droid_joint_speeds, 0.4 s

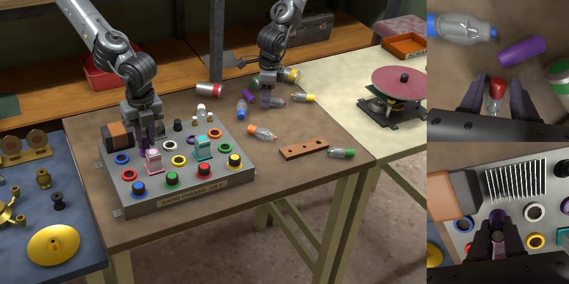R joints -29 16 -17 101 -15 -67 36, 203 -203 94, 0 0 -100, 0 100 0, 22. L joints -19 40 -58 89 -4 -46 125, 68 231 19, 0 0 -100, -84 55 0, 40. Torso joints 725. Base. Camera 1131 -442 880, -70 32 -64, 41 91 2

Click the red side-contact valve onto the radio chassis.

[0.00, 0.00, 0.00, 0.00, 0.00, 0.00, 0.00, 0.99, 0.00, 0.00, 0.00, 0.00, 0.00, 0.00, 0.00, 0.99, 0.000, 0.000, 0.000, 0.000]
